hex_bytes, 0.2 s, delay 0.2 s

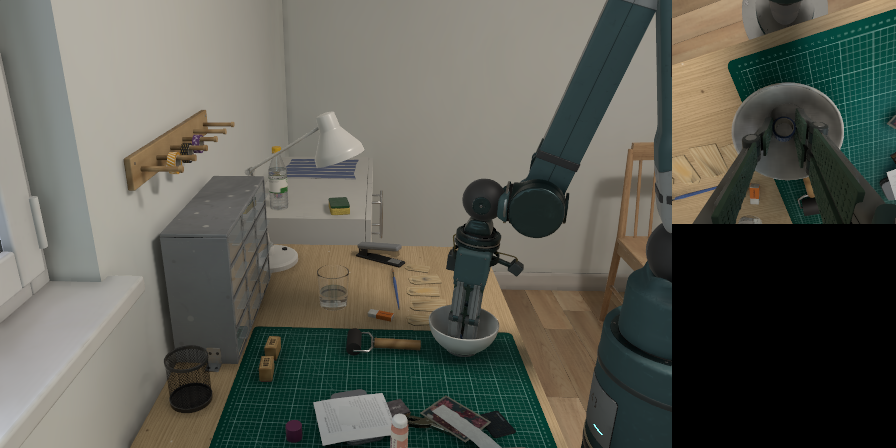R 270 676 1088, -6 100 2, -35 0 -94, 37. Camera 1474, 0 36 93, 100 1 0

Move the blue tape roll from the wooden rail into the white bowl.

7FD8007F0800800800A81
